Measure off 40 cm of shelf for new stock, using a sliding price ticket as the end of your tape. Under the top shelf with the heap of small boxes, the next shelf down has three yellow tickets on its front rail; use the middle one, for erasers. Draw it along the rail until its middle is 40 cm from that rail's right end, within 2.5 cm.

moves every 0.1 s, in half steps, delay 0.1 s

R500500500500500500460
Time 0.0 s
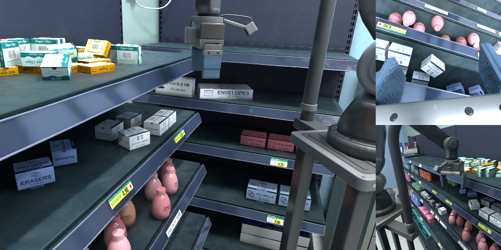C519 R510527422500600500519500402094

R498504496500500503460
R496510489502502504460
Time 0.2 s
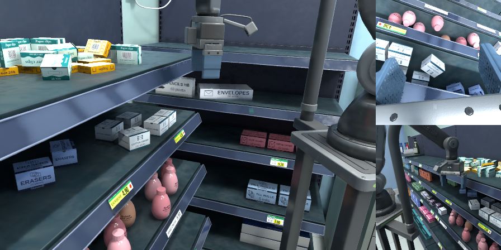C519 R510527422500600500519500402094

R492520475501504508500
R488534461501508514460
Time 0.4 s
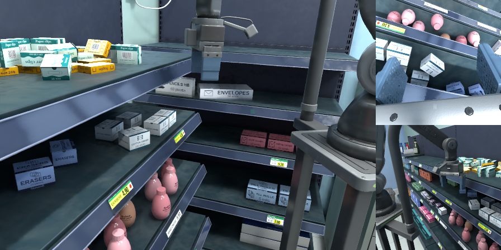C519 R510529421498600501518501402085

R481548448502512523460
R475558433503516528460
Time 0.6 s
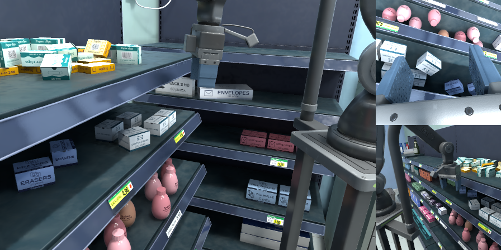C519 R507535414489599502513503401063

R472566425503518531460
R470568423502520533460
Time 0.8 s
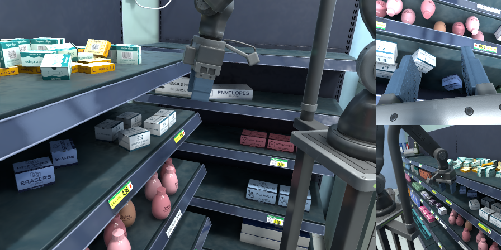C519 R505540409481598504508505400049

R470570423500522531460
R467572423500522531464
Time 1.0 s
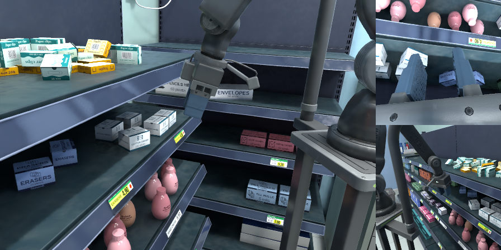C519 R501549398467594507498506400027

R465574424501520530500
R463572425503518528500
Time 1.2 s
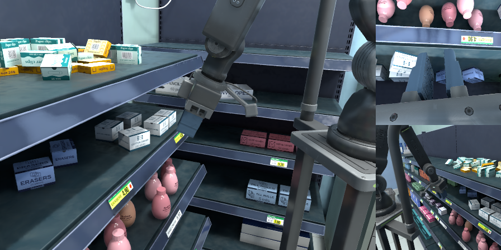C519 R499555393460591509491506401013

R458570426501516530500
R454574430503514531500
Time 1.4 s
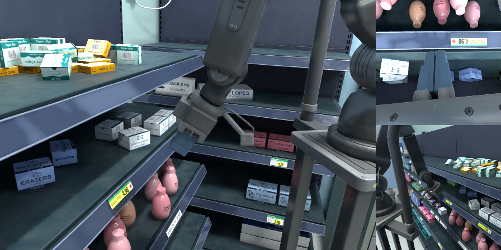C519 R495563385452587513484506401000

R450574438504512532500
R444572448504512532500
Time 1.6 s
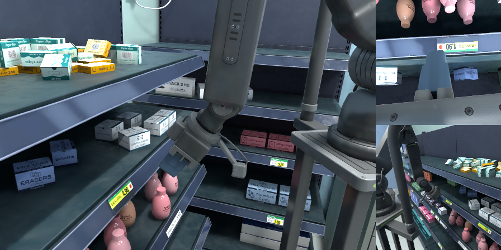C519 R490571378443580517478505403000

R446558465501512530500
R454542483500512526500
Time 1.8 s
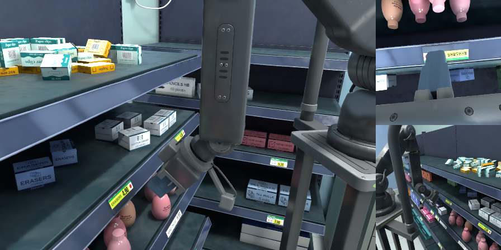C519 R483579372433571522472503404000

R467526496500510518500
R479514501501506511500
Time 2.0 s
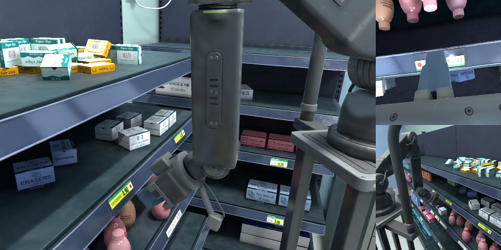C519 R479582371429566524468501405000

R487506503501504506500
R496502502
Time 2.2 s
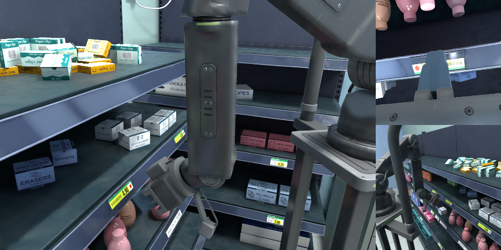C519 R477583372428564526467500406000

hold
hold
R499500502
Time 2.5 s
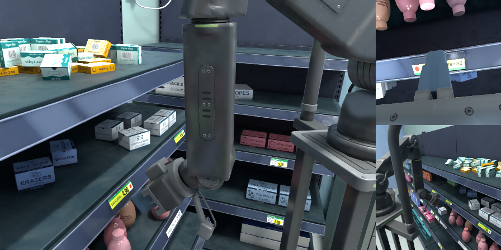C519 R477583372428564526466500406000

R490504502
R481510505
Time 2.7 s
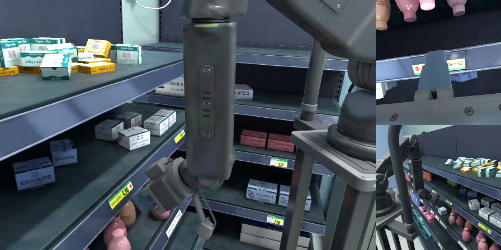C519 R477583372428564526466500406000

R475514508
R472514508
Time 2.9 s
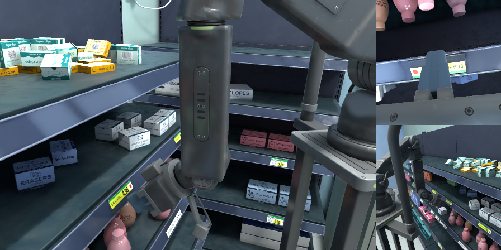C519 R475584373428564526467500406000

R478510508
R485508506
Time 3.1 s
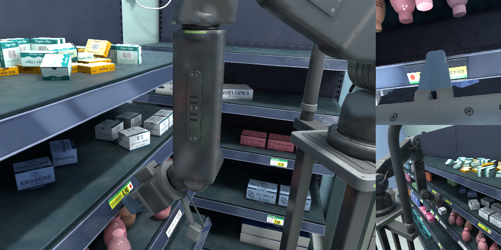C519 R471586374428564526466500406000

R495504512
R499504523
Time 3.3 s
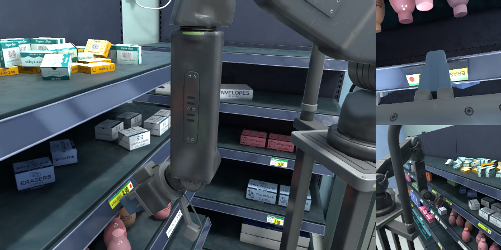C519 R472586374428564526467500406000

R507504542
R513504563
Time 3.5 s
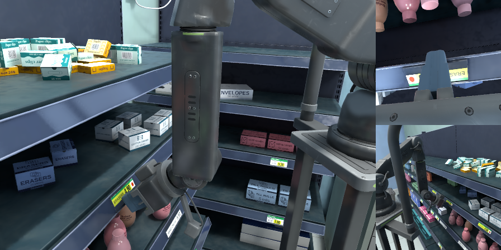C519 R472586377428564526467500406000

R519504578
R522504589
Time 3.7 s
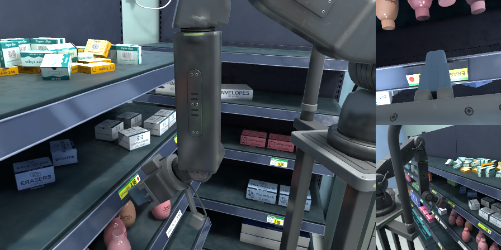C519 R475586384428564526467500406000

R524504593
R524504593
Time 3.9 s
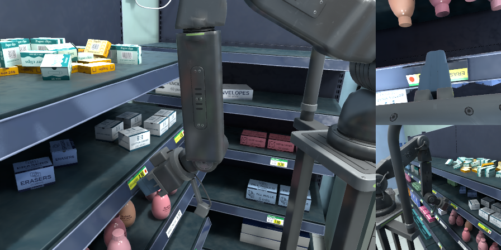C519 R478586393428564526467500406000

R522504583
R518504572
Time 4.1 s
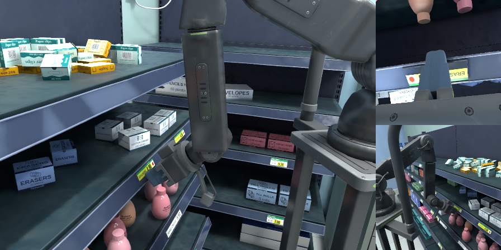C519 R482586404427564526467500406000

R511504553
R505504535
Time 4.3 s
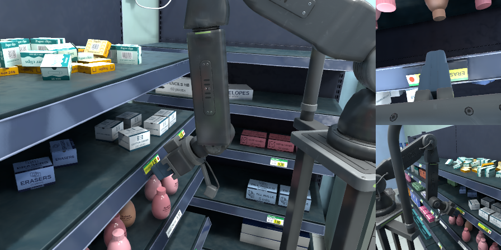C519 R484586410428564526467500406000

R499504517
hold
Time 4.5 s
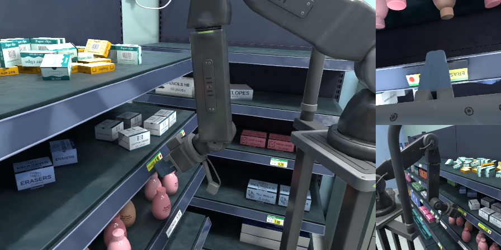C519 R485586412428564526467500406000

hold
R497502500
R504498498498500499540
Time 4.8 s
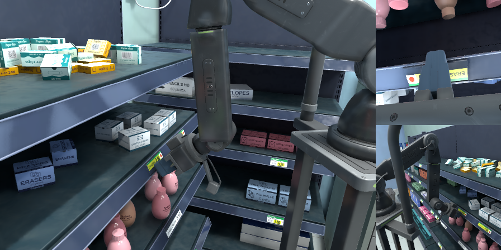C519 R485586412428564526467500406000

R516492493498500499540
R530484489500500500540
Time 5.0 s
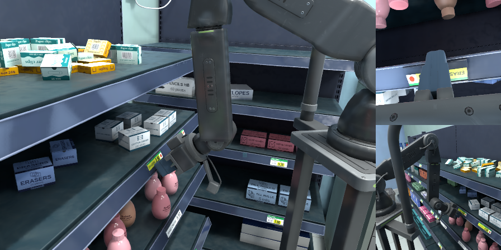C519 R486585411428564525467500406000

R540478486500500500540
R543476486500500500540
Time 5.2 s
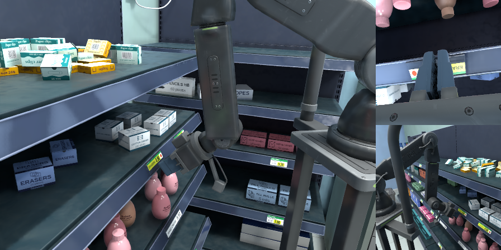C519 R489584410428564526467500406008

R540478486500500500540
R534482487500500500540
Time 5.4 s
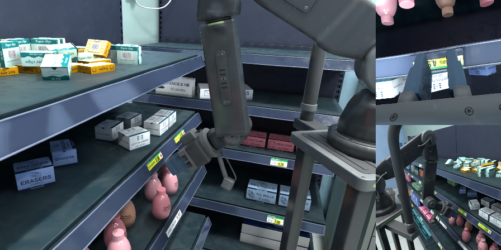C519 R494581409428564526467500406026

R526488490500500500540
R515492494500500500540
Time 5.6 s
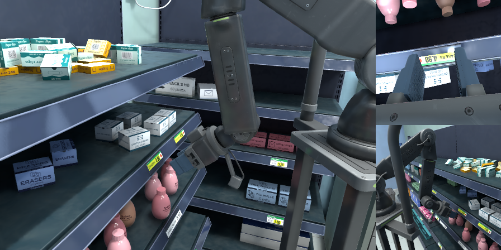C519 R497579407428564526467500406049

R507496498500500500540
R501498498500500500536
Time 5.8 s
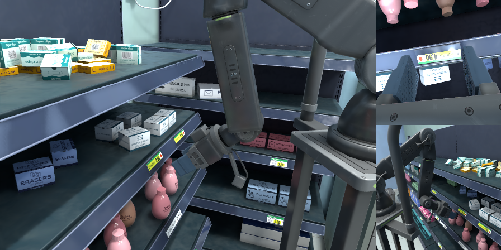C519 R498579407428564526467500406062

R500500500
hold
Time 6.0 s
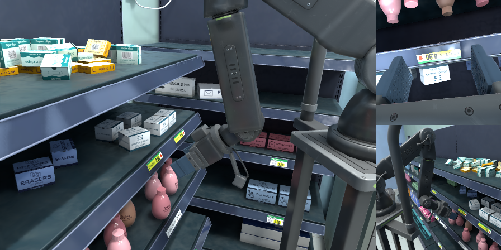C519 R498578407428564526467500406080

hold
hold
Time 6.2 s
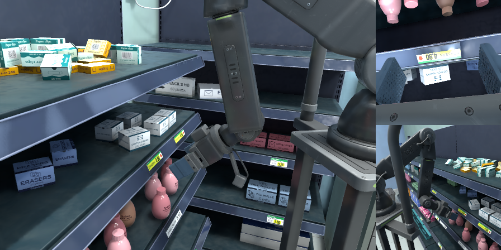C519 R498579407428564525467500406094

hold
hold
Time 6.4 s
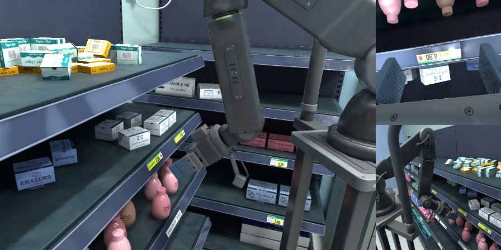C519 R498579407428564525467500406094

hold
hold
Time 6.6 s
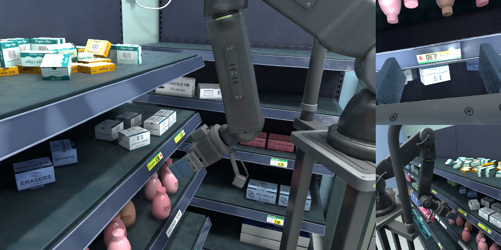C519 R498579407428564525467500406094

hold
hold
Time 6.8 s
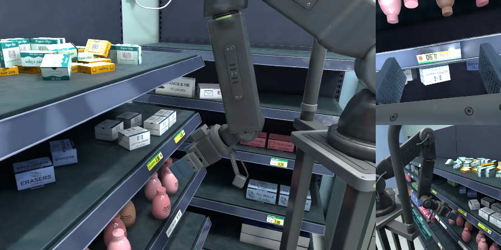C519 R498579407428564525467500406094

hold
hold
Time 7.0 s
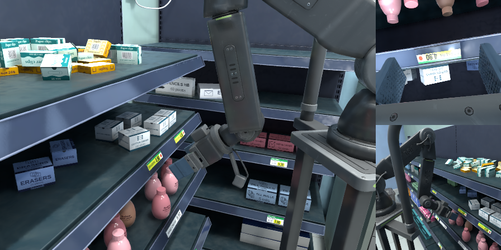C519 R498579407428564525467500406094

done
